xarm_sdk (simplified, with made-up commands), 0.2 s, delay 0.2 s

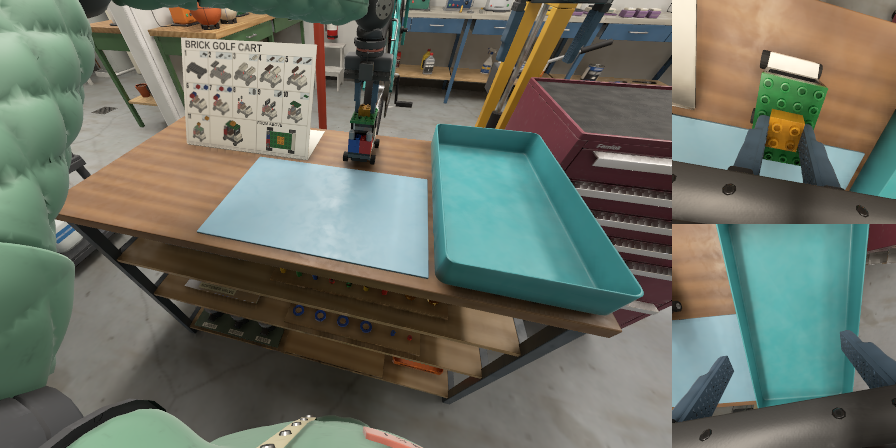R 736 -304 297, 0 0 -100, 0 -100 0, 110. L 844 7 146, 0 0 -100, -12 -99 0, 31. Camera 143 6 416, 69 8 -72, 11 -99 0
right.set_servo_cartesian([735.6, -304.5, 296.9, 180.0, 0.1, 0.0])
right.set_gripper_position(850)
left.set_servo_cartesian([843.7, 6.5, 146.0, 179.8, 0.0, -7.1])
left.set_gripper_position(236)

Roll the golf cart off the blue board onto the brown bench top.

left.set_servo_cartesian([844.0, 6.1, 139.3, 179.8, 0.1, -7.0])
left.set_gripper_position(162)
